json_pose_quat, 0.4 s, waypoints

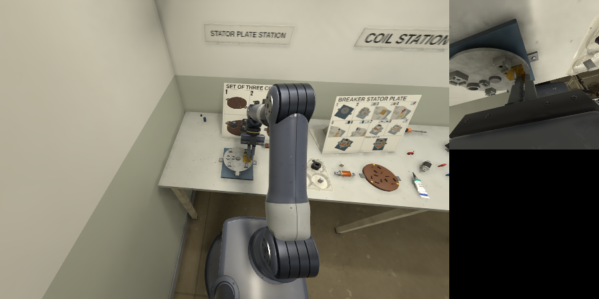R 454 74 903, -59 0 -81, 0 -100 0, 7. Base. Head 6 53. Camera 16 161 1531, 60 6 -80, 10 -100 0
{"arm": {"position": [0.454, 0.074, 0.903], "rotation": [0.001, -0.952, 0.001, 0.308], "gripper": 0.007}, "base": [0.000, 0.000, 0.000], "head": [0.098, 0.918]}

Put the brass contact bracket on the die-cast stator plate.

{"arm": {"position": [0.453, 0.074, 0.900], "gripper": 0.022}, "head": [0.097, 0.918]}
